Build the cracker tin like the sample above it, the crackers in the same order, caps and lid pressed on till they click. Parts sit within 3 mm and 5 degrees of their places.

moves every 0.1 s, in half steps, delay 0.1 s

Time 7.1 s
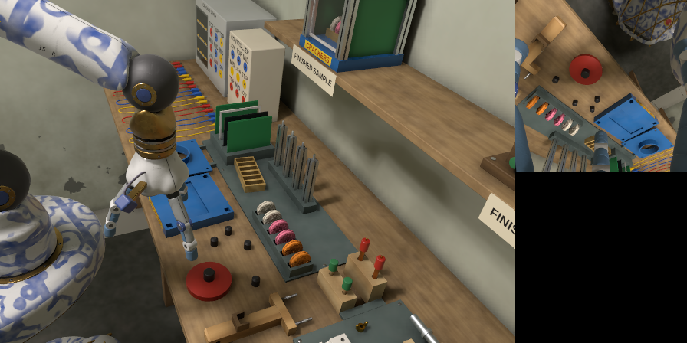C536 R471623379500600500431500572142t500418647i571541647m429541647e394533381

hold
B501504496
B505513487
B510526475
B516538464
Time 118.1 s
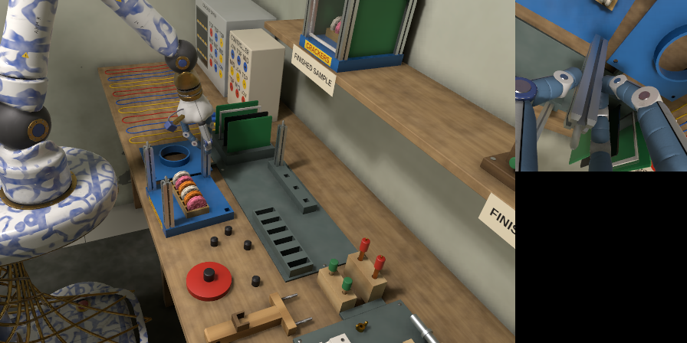C536 R476654489519598509455500589010t500471646i505501647m495501647e407538464

hold
hold
hold
Rt500485501i500502499m498502499
Rt500484501
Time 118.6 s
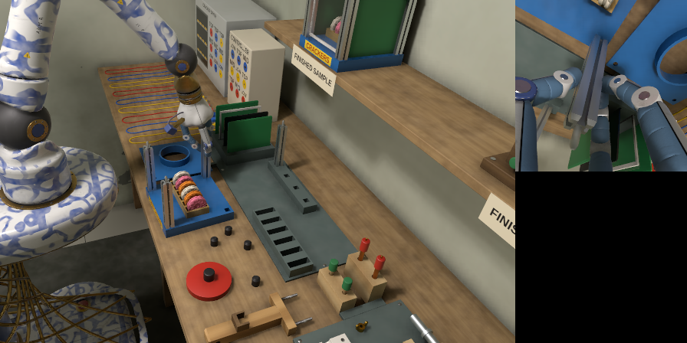C536 R476656489519598509455501589010t500471646i505501647m495501647e408538465

Rt500483501m499502499
Rt500484500i499501499m502501499
R500500498t500493500
Rt500499500m502500499
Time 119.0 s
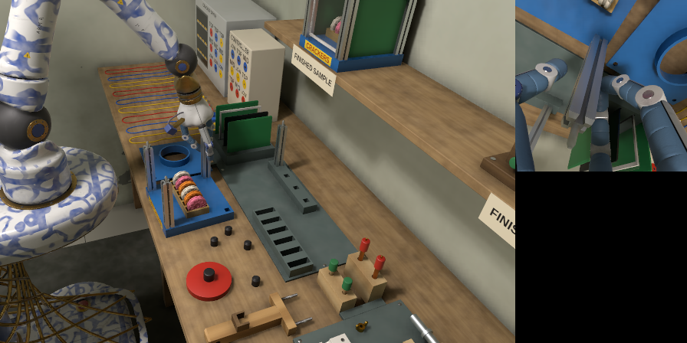C536 R476656489519598509455500589026t500452647i507503647m493503647e408538465

R500500500
hold
hold
hold
R500484502
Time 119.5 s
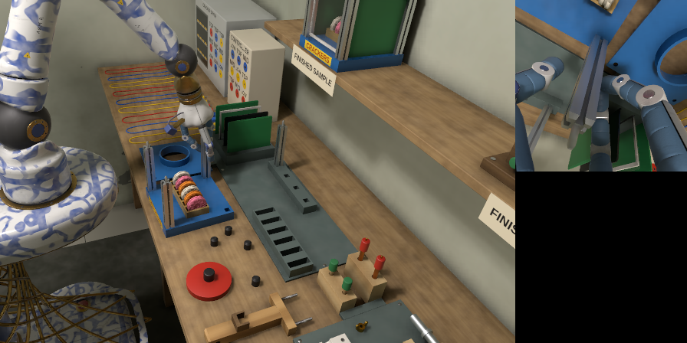C536 R476656489519598509455500589027t500451647i507503646m493503646e408538465

R499464504
R497446503
R500436502
R508438502
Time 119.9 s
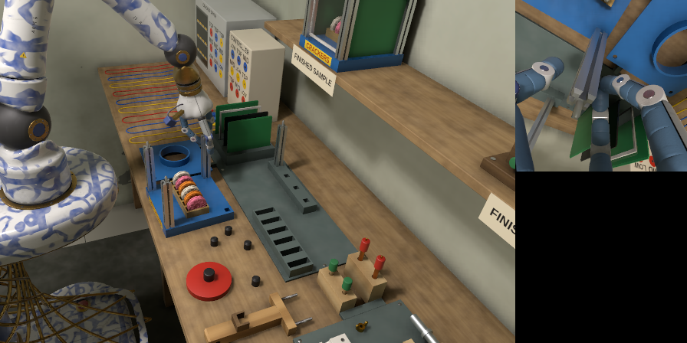C536 R476649490520598509455500589027t500451647i507503646m493503646e404536461

R517450506
R538474515500502500500
R559498521
R578512528500502500500e549530566
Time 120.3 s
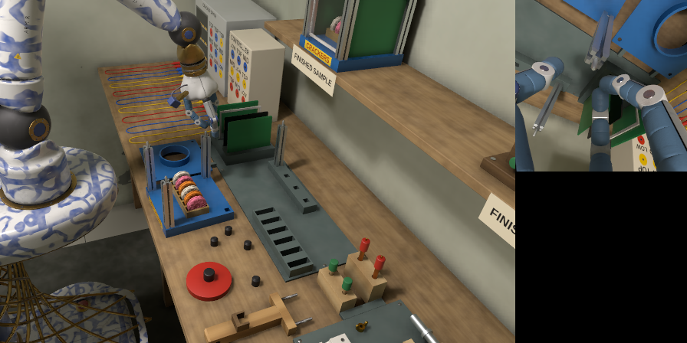C536 R480638491520598509455500589027t500451647i507503646m493503646e403536459

R586516529e557538568
R589518532500502498500
R591518533
R588518530503502497500
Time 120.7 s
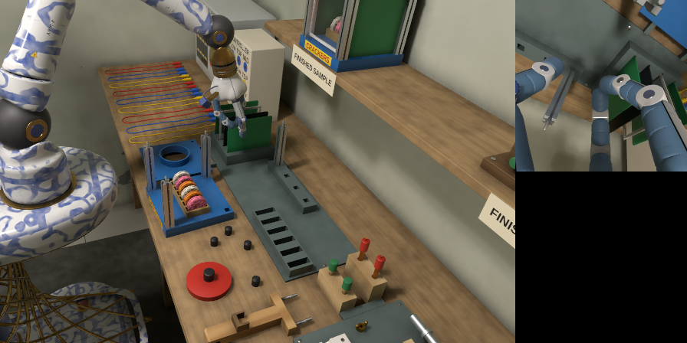C536 R498641498519598509457501590027t500451647i507503646m493503646e416544473

R578518528503504497500
R561518522
R544518516
R523512507
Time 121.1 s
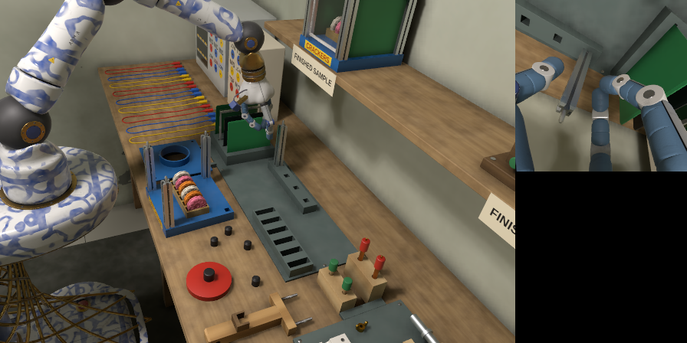C536 R515645504520598509458500591027t500451647i507503646m493503646e429554480

hold
hold
hold
R509512504t500505499i497499500m504499500
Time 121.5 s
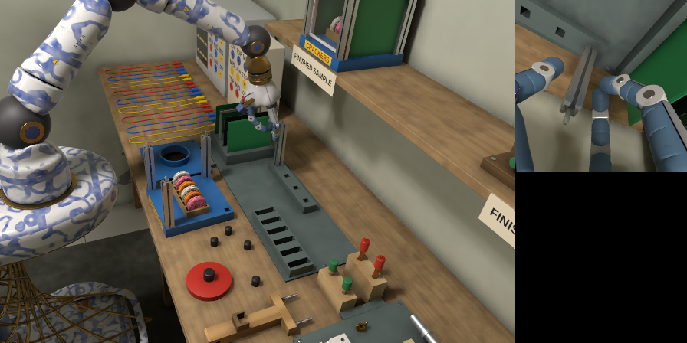C536 R518647505521597509458500591027t500451647i507503646m493503646e432557480

R521524509
R526528510t500505500
R526526510t500505500m503499499e524532513
R525520510e522530513
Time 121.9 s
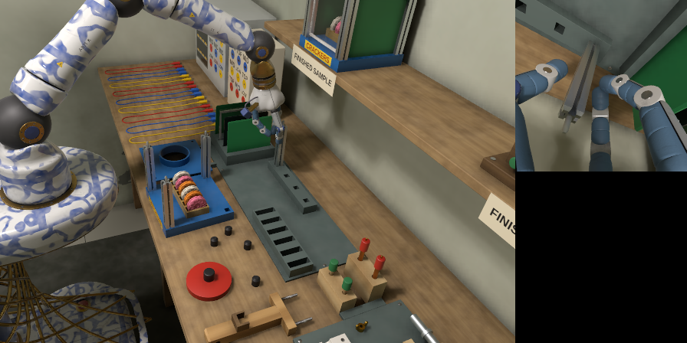C536 R522651506521597509458500591023t500456646i507503648m494503648e436561482

R523514507t500505500
R514508501t500505500
R504502499t500505500
Rt500505500
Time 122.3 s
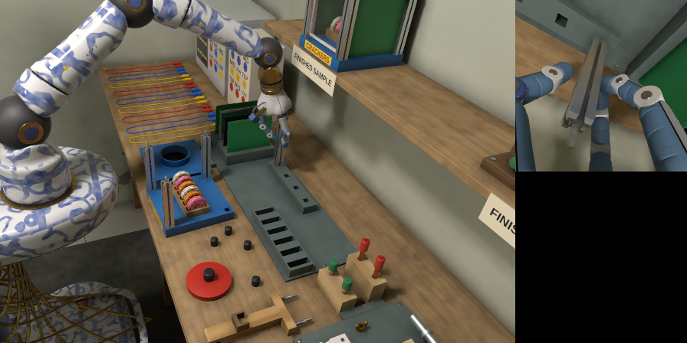C536 R526655508521597509458500591019t500462647i507502648m494502648e439566483

Rt500505500
Rt500505500
Rt500505500
Rt500505500
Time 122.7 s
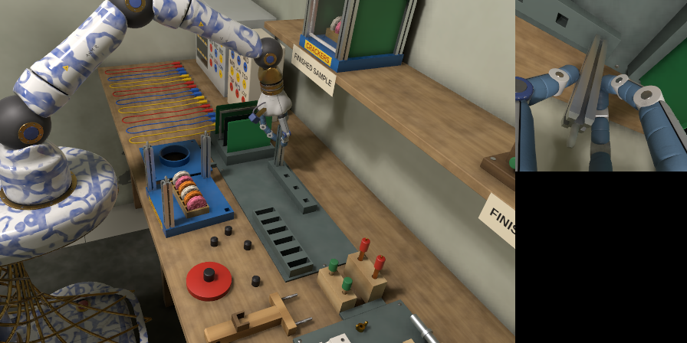C536 R526655508521597509458500591015t500468647i507502648m494502648e439566483

Rt500507498i488495493m512494493
Rt500515494i479489485m521489485
Rt500521491i472485477m528485477
Rt500520491
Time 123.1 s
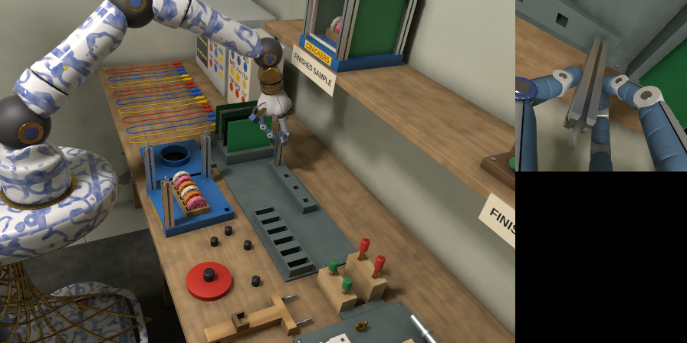C536 R526655508521597509458500591011t500471646i506502647m495502647e439566483

Rt500520491i472485477m528485477
Ri472485478
hold
R500496500
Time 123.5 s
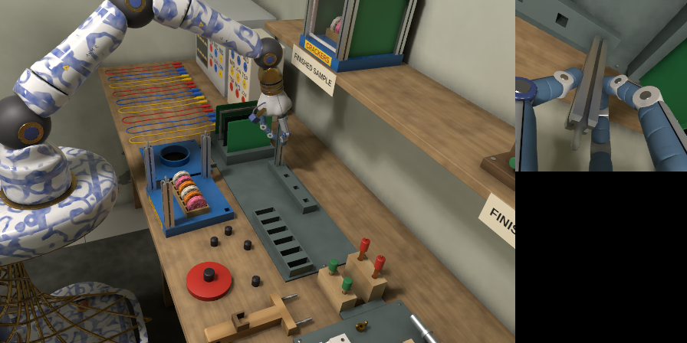C536 R526655508521597509458500591010t500472646i505502647m495502647e439566483

R500480500
R498462498
R494454490
R488456481
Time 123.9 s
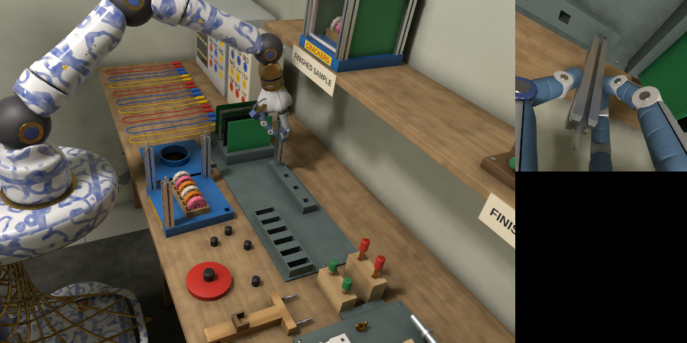C536 R526650508521597509458500591010t500472646i505502647m495502647e438564483

R474470459500498502500
R459488436
R450498419500498500500
R445500416500498500500e460452460
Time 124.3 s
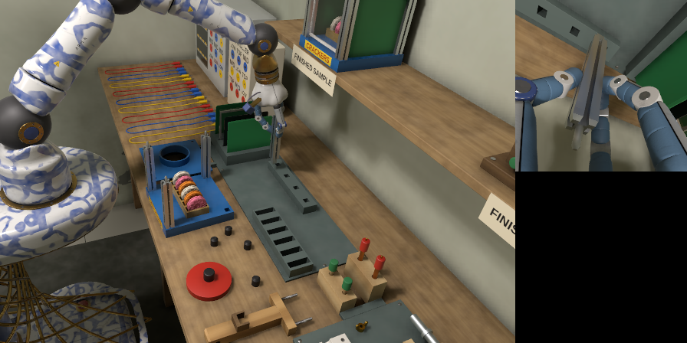C536 R521644499520597510458500591010t500472646i505502647m495502647e433556477

R442500411500498502500e460456458
R442502411500496502500e463460455
R444502412
R445502414
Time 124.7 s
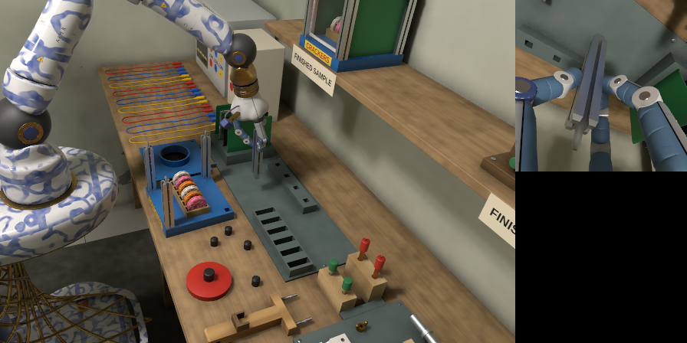C536 R508645480521597511456500590010t500472646i505502647m495502647e424545467

R447502416498498502500
R450504421
R463512438
R474518459500498502500
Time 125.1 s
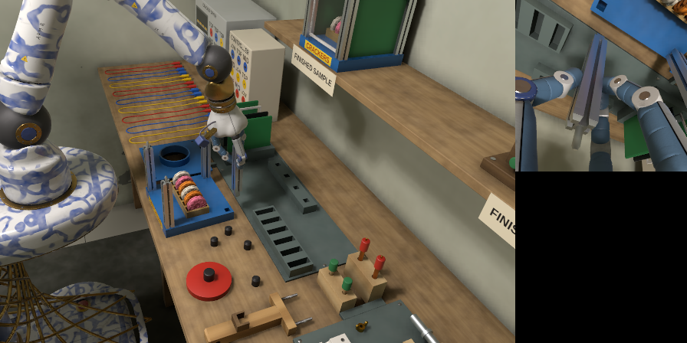C536 R496646461520597510454500589010t500472646i505502647m495502647e416539456

R488514481
hold
hold
hold
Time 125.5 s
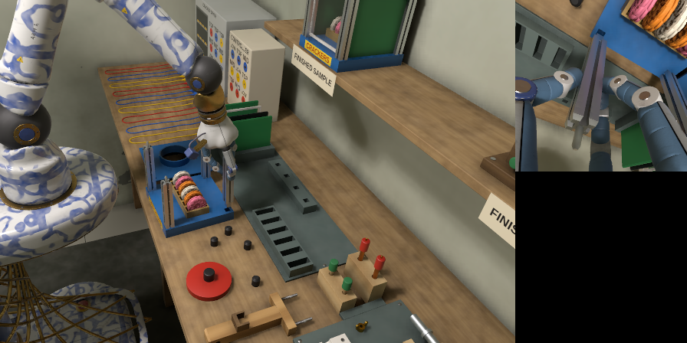C536 R493648456520597511453500588010t500472646i505502647m495502647e416538454

R502504498502502502500
R502510498
R502512498502502502500
R500512500
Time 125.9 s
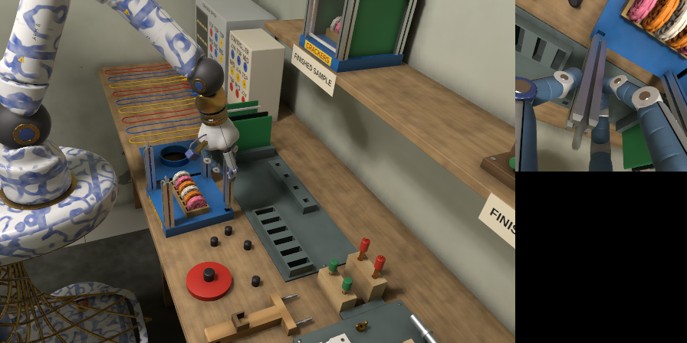C536 R493650456519598511454499589010t500472646i505502647m495502647e417539454

R500512500
R500514500
R500518500
R498520500
